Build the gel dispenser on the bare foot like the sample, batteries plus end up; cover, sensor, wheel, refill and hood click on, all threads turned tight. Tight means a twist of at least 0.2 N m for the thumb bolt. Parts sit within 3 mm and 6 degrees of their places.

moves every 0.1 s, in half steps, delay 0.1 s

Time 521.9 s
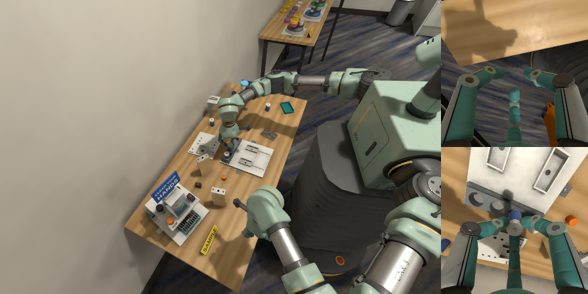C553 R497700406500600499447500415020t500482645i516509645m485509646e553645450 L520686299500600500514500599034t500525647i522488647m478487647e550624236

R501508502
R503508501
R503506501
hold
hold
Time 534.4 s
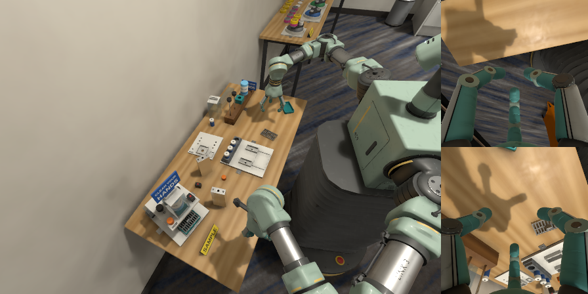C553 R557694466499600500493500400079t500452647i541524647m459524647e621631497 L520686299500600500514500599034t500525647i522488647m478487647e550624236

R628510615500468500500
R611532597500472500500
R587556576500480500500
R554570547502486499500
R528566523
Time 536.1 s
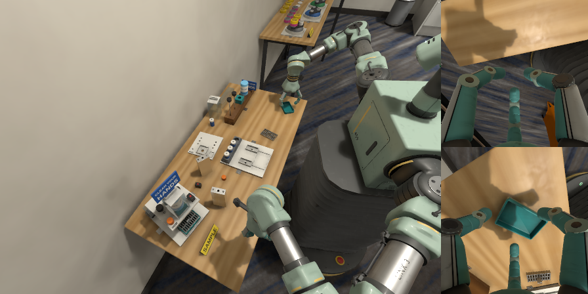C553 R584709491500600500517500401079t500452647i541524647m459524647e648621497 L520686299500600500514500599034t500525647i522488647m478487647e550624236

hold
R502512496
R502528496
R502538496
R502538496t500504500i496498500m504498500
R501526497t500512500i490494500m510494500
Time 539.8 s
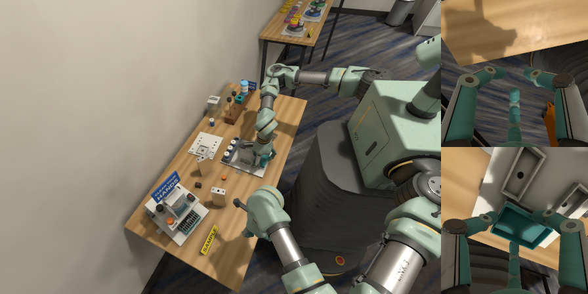C553 R533710389500600500544500590061t500463646i534519646m466519646e555641455 L520686299500600500514500599034t500525647i522488647m478487647e550624236

hold
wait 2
R502498503
R503498505500498500500
hold
hold
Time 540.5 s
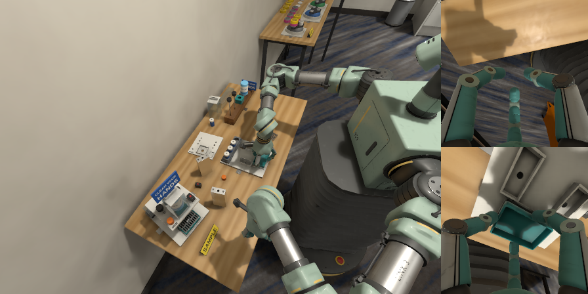C553 R534710389500600500544500590061t500463646i534519646m466519646e555641455 L520686299500600500514500599034t500525647i522488647m478487647e550624236

Ri478491493m522491493
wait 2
R504500502
R504504502501502502500
R504506502
R501508502
R501508502500500500500
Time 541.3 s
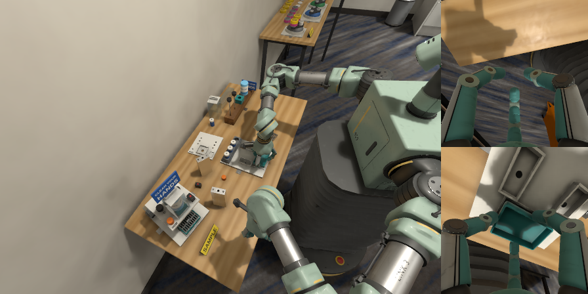C553 R534711389500600500544500590061t500464646i534519646m466519646e556642455 L520686299500600500514500599034t500525647i522488647m478487647e550624236

R501508502
hold
R503502501
hold
hold
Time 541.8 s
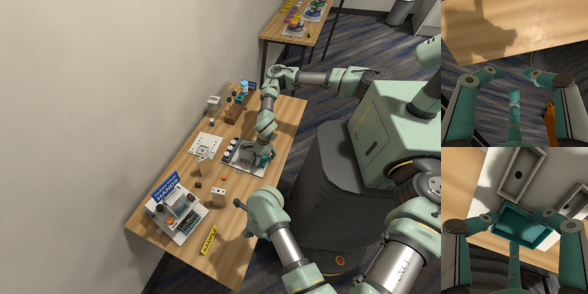C553 R534712389500600500544500590061t500464646i534519646m466519646e556643455 L519686299500600500514500599034t500525647i522488647m478487647e550624236

hold
Rt500517495i473488490m527488490
Ri474488490
Rt500506499i491496498m509496498
Rt500499500i501500500m499500500
Rt500497500i502501500m498501500
Rt500496500i503501500m497501500
Rt500496500i503502500m497502500
Rt500494500i504503500m496503500
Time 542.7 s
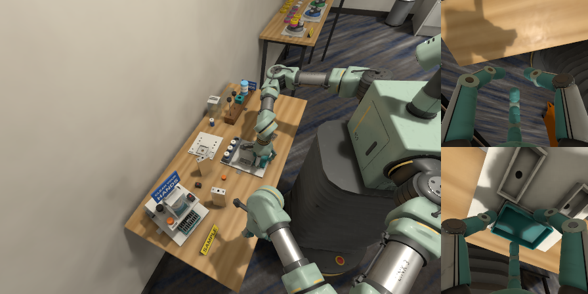C553 R534713389500600500544500590067t500460646i537521646m463521646e556643455 L520686299500600500514500599034t500525647i522488647m478487647e550624236

Rt500495500i503502500m497502500
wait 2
Rt500499501
hold
R503494501
R503476501500498500500
R503452505500492500500
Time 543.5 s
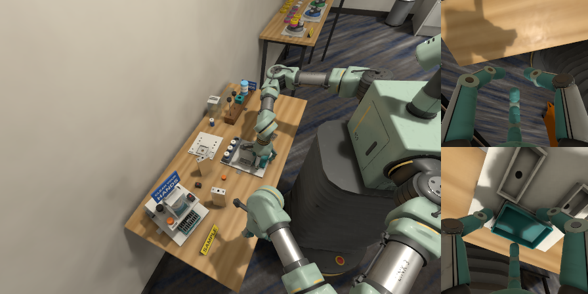C553 R534712389500600500544500590076t500454647i540523646m460523646e556643455 L520686299500600500514500599034t500525647i522488647m478487647e550624236

R509426523500472500500
R519414547500450500500t500504500i496498501m504498501
R534428582500426500500t500512500i490494501m510494501
R546452612500410500500t500512499i490494500m510494500
R554472631500402500500t500513500i489494500m511494500
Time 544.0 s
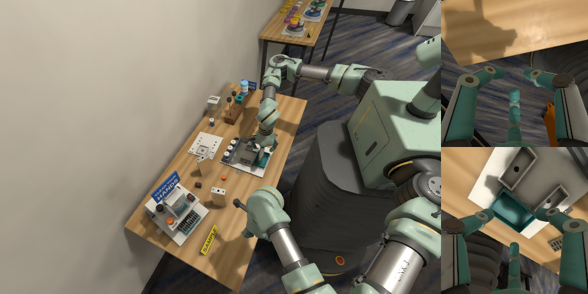C553 R536700395500600500522500598069t500458647i537521647m463521647e558632461 L519686299500600500514500599034t500525647i522488647m478487647e550624236

R557480640500398500500t500513500i489494500m511494500
R558484642499398498500t500512500i489494500m511494500
R556490639499398498500t500504499i495497499m505497499
R549516618502406499500t500516493i480489490m520488490
R541546592502418499500t500503499i496498498m504498498
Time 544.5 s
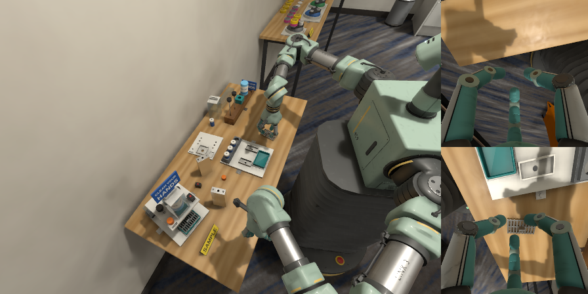C553 R547696423500600500454500589033t500477647i522512647m478512647e581621483 L520686299500600500514500599034t500525647i522488647m478487647e550624236

R525564557502442499500t500513495i484491492m517491492
R513564530500464500500t500494504i506503505m494504505
R505544509t500503499i496497499m505497499
Rt500493503i509505505m491505505
R502506499t500496502
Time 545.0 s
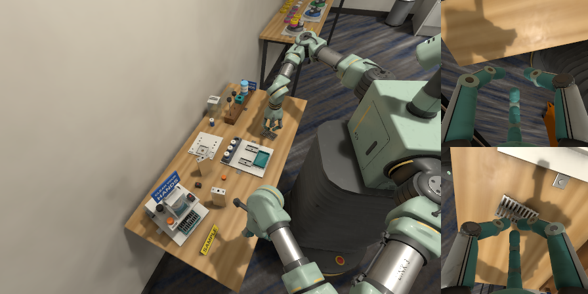C553 R552706435500600500423500564015t500483645i513507644m488507644e591624489 L519686299500600500514500599034t500525647i522488647m478487647e550624236

Ri506504503
hold
hold
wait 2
R501498497
hold
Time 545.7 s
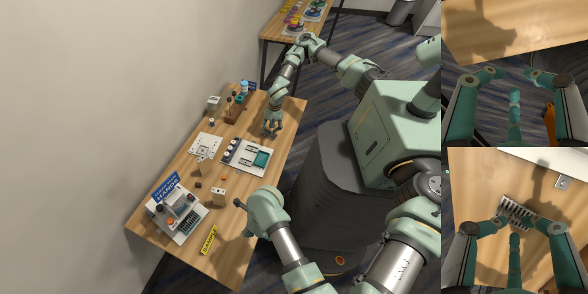C553 R552707435500600500423500564026t500479647i518510646m482510646e591625489 L520686299500600500514500599034t500525647i522488647m478487647e550624236

hold
hold
R502512499
R503528498502500499500
R503538498
R502538499t500505500i497498500m503498500
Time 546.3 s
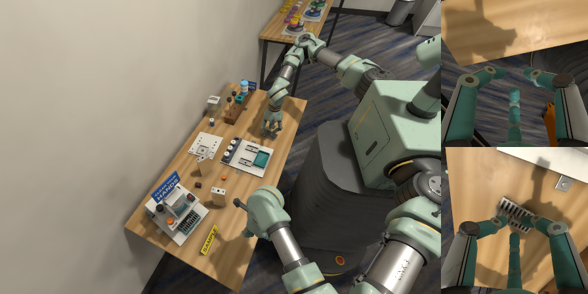C553 R552709435500600500423500564026t500479647i518510646m482510646e590626489 L520686299500600500514500599034t500525647i522488647m478487647e550624236

R502526499i496498500m504498500
R503514501t500505500
Rt500505500i496498500m504498500
Rt500505500i496498500m504498500
Rt500505500i496498500m504498500
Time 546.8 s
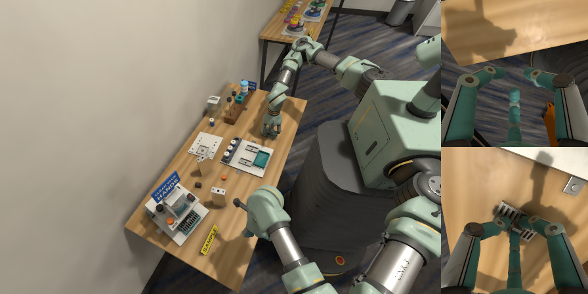C553 R552715435501600500423500564016t500485647i514508646m486508646e589629488 L520686299500600500514500599034t500525647i522488647m478487647e550624236

Rt500505500i496498500m504497500
Rt500505500i496497500m504497500
Rt500505500i496497500m504497500
Rt500502500i499499500m501500500
R502498499t500505497i494497496m506497496
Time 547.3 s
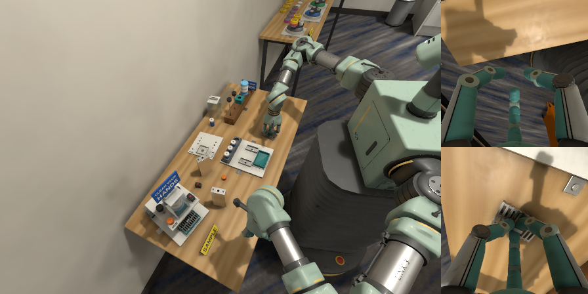C553 R552715435500600500423500564004t500492648i510506647m490505647e589629488 L520686299500600500514500599034t500525647i522488647m478487647e550624236

Rt500509494i488494492m512494492
R502494499t500511493i484491490m516491490
R502476499500504500500i485492491m514492491
R500450496501510502500m514492491
R493424481501530502500i486493491
R486408457501552502500m514493491
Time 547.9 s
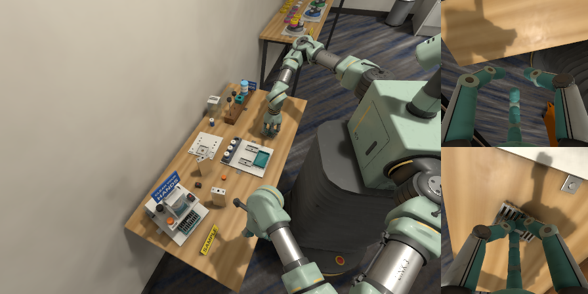C553 R552712435500600500424500565001t500494646i508505646m492504646e589628488 L520686299500600500514500599034t500525647i522488647m478487647e550624236

R473412423500574500500
R461426395500588500500
R455440376500598500500
R451448366501602502500
R452450363501602502500
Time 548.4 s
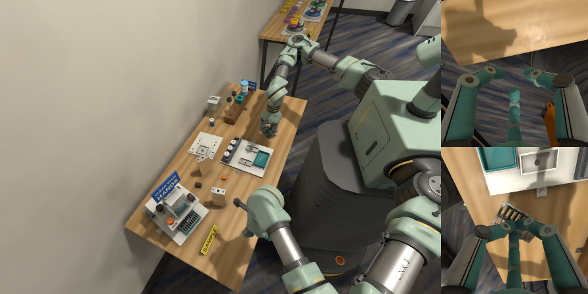C553 R546696420500600501464499593000t500494645i508505646m492504646e577623481 L520686299500600500514500599034t500525647i522488647m478487647e550624236

R452456368501602502500m515494491
R460486384500594500500
R468522407500582500500
R482548441500558500500
R491556473500534500500
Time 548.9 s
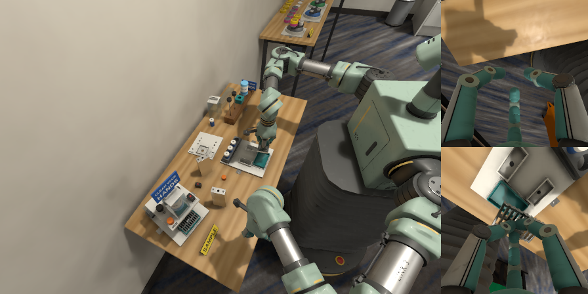C553 R536691395501600502530498595000t500494645i508505646m492504646e557627460 L519686299500600500514500599034t500525647i522488647m478487647e550624236

R498540492
R503522501498506501500
R503506501i485494491m515495491
hold
hold
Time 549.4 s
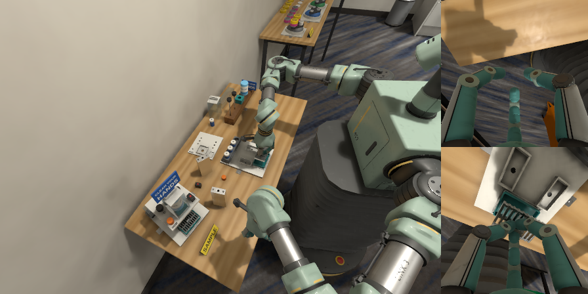C553 R535699391501600502544498590000t500494645i508505646m492504646e555633457 L520686299500600500514500599034t500525647i522488647m478487647e550624236

hold
hold
hold
R502498503
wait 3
R502510499503498501500
R502524496504496502500
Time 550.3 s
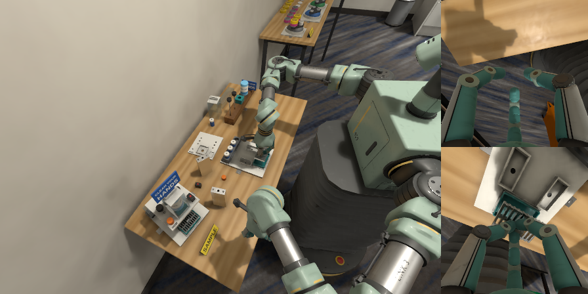C553 R535699391501600501544498590000t500494645i508505646m492504646e555633457 L520686299500600500514500599034t500525647i522488647m478487647e550624236

R502538496504496502500t500508496m516495491
R503542498
R503532501
hold
hold
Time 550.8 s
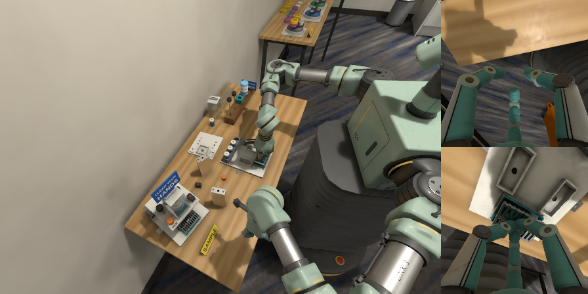C553 R535706391500600503543497590000t500494646i508505646m492504646e555637455 L519686299500600500514500599034t500525647i522488647m478487647e550624236

R503500501
Ri484494491
hold
R503498501
R503500501
R502502499500502500500
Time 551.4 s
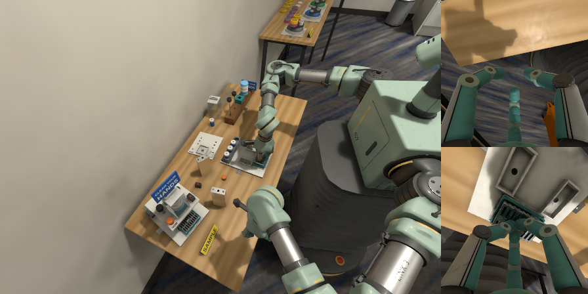C553 R535707391500600503543497590000t500495646i508505646m492504646e555638455 L519686299500600500514500599034t500525647i522488647m478487647e550624236

R502502499
R502502499
R503502501
R503504501
R503506501
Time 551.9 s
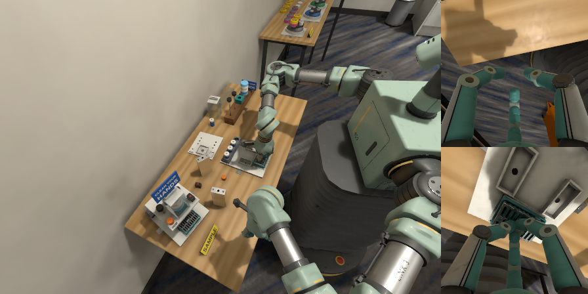C553 R535708390500600503543497590000t500495646i508505646m492504646e555638455 L519686299500600500514500599034t500525647i522488647m478487647e550624236

R503506501
Rt500507496i484494490m517496490
hold
hold
hold
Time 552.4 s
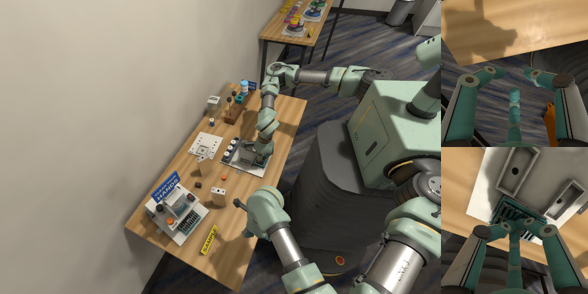C553 R535709390500600503543497590000t500495646i508505646m492505646e555639455 L519686299500600500514500599034t500525647i522488647m478487647e550624236

R501506502t500516490i473488480m526490481
R501514502t500516489i474488480m525488481
R501514502t500505497i490496495m509496495
Rt500498500i501500500m499501500
Rt500497500i502501500m498502500
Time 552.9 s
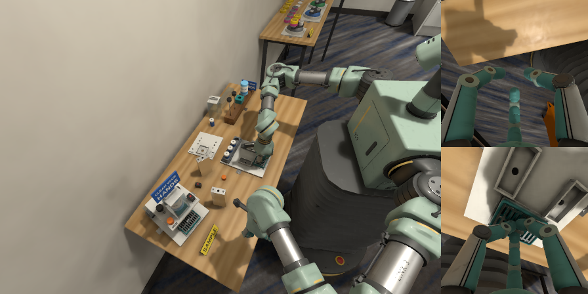C553 R535711391500600503543497590000t500495645i508505646m492504646e555640455 L519686299500600500514500599034t500525647i522488647m478487647e550624236

Rt500496500i503502500m497502500
Rt500496500i504502500m497502500
Rt500491501i507504501m493505501
Rt500490502i508505501m492505501
Rt500490502i508505501m492505501
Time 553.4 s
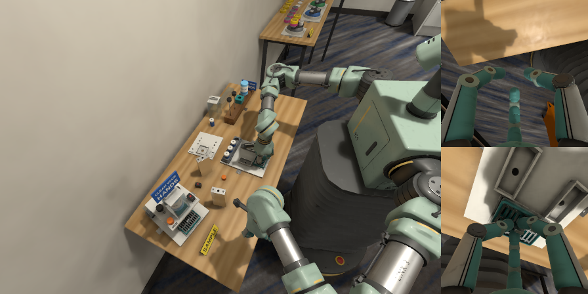C553 R534711390500600503543497590012t500488645i514508646m487507645e555640455 L520686299500600500514500599034t500525647i522488647m478487647e550624236

Rt500491502i506504501m493504501
Ri501501500
Rt500499501i497498499m501500500
R501496502t500509497i488492494m511493495
R501480502t500519491i477486486m523487487
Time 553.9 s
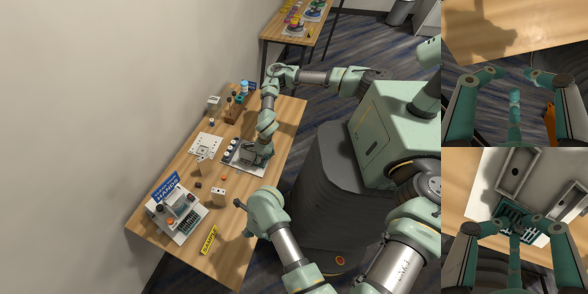C553 R534711390500600503543497590024t500482646i518511646m482511646e555640455 L520686299500600500514500599034t500525647i522488647m478487647e550624236

R500458504t500521488i475486483m525485483
R495426512t500507495i488494492m512493492
R487404529t500490503i504504502m497503502
R470404564500498500500t500480506i514510506m487509506
R451418598t500480506i516512506m485511506
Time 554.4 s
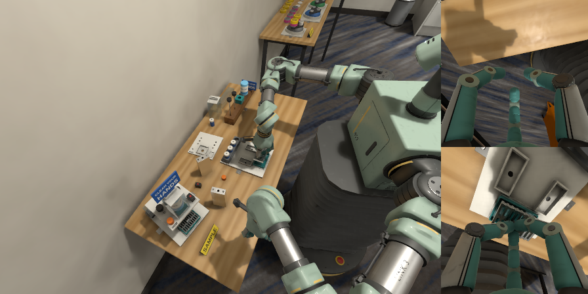C553 R533700393500600503543497590005t500489642i510504641m490504642e555634457 L519686299500600500514500599034t500525647i522488647m478487647e550624236

R439436624498498501500t500487503i514509505m487509504
R432446637498496501500i506504501m494504501
R430450641t500499500m498501500
R431454638
R439476624498498501500
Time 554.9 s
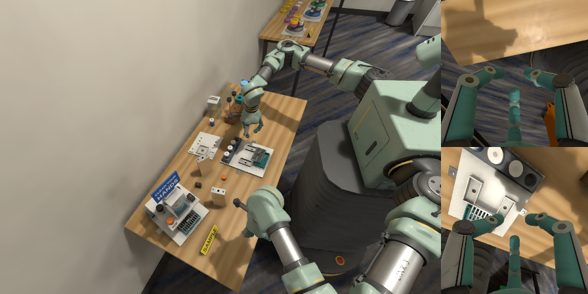C553 R520687418500600502542498591039t500472647i524514646m477514647e564622470 L520686299500600500514500599034t500525647i522488647m478487647e550624236

R449502607
R468528572500498500500
R483540538
R495532515
R499518503
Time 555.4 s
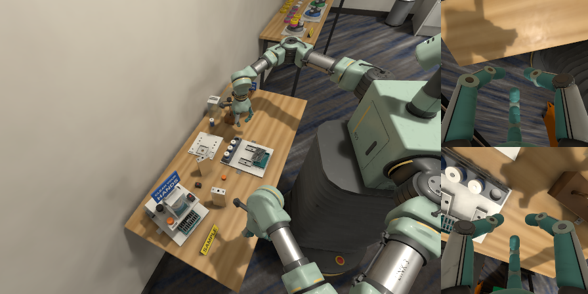C553 R512690435500600502541499591039t500472647i524514646m477514647e569621474 L520686299500600500514500599034t500525647i522488647m478487647e550624236

hold
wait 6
R502496499
hold
hold
R502498499 B501500505
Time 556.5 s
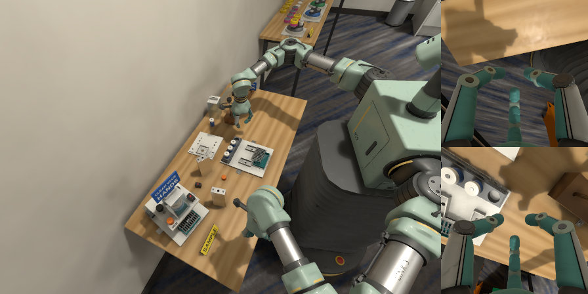C553 R511692435500600502540498591039t500472647i524514646m477514647e569623474 L520686299500600500514500599034t500525647i522488647m478487647e550624236

B505501519
B510502537
B515503551
B517504557
B516504555
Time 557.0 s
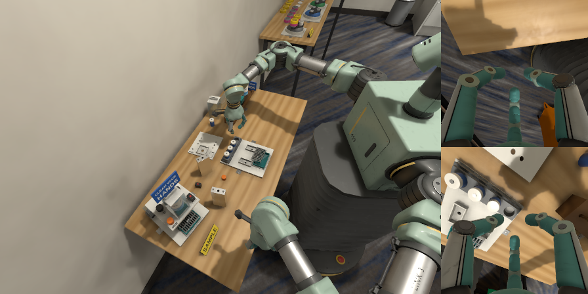C553 R500692423499600502531499595039t500473647i524514646m477514647e553623467 L522686288500600500505500600034t500525647i522488647m478487647e557624228

B513503546
B508502530
hold
hold
hold
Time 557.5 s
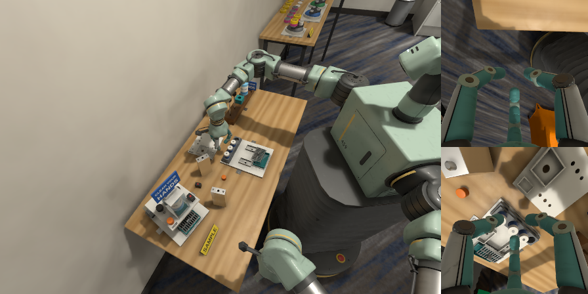C553 R485692402499600502518498598039t500473647i524514646m477514647e532623454 L525686272500600500490500600034t500525647i522488647m478487647e570624217

hold
hold
hold
hold
hold
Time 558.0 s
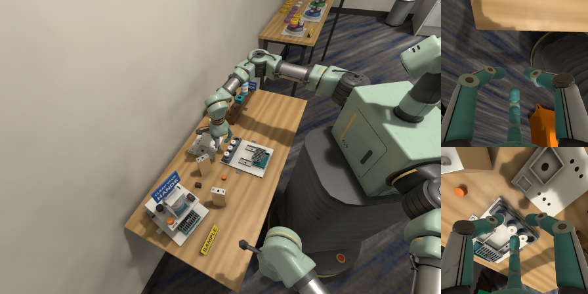C553 R486692403499600502518498598039t500473647i524514646m476514647e533623454 L525686273500600500491500600034t500525647i522488647m478487647e570624218

hold
hold
hold
R502476501
R500456508
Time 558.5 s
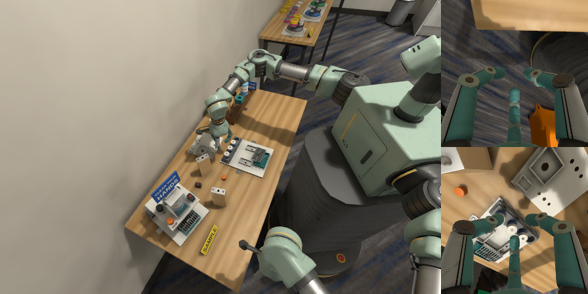C553 R486692403499600502518498598039t500473647i524514646m477514647e533623454 L525686273500600500491500600034t500525647i522488647m478487647e570624218

R492446542
R483454581500498500500
R472476621
R464496647498496499500
R461512660
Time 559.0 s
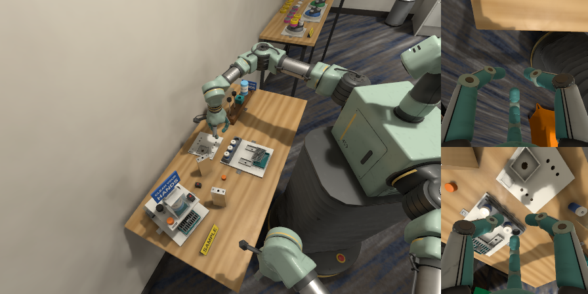C553 R482684416499600502517498598039t500473647i524514646m476514647e536618459 L525686272500600500491500600034t500525647i522488647m478487647e570624218

R459518665
R461520667500496500500
R462524662
R469546637500496500500
R478570605
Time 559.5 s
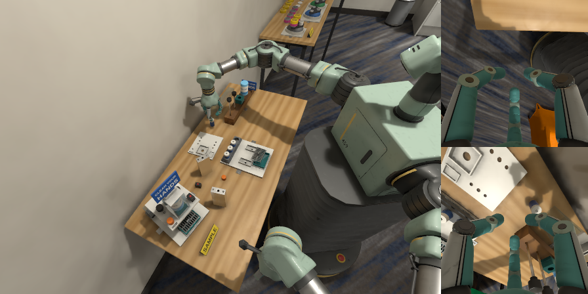C553 R474688449500600500515500599039t500473647i524514646m476514647e542620466 L525686273500600500491500600034t500525647i522488647m478487647e570624218

R488578562
R495568531
R500544508
hold
hold
